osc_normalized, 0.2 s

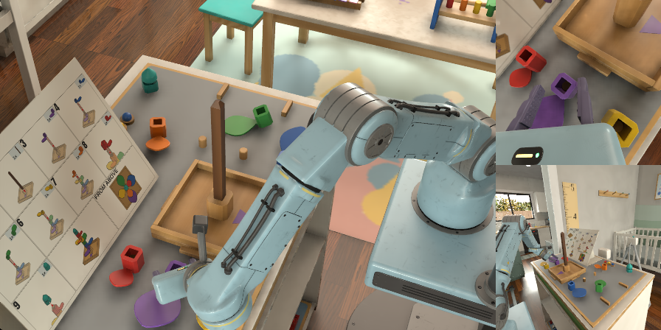R 467 403 54, 56 -58 -59, -71 -70 2, 55. Base. Camera 116 1039 1036, 25 -66 -71, -93 -37 1

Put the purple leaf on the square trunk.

[0.034, -0.021, -0.054, 0.000, 0.000, 0.000, -0.52, 0.000, 0.000, 0.000]
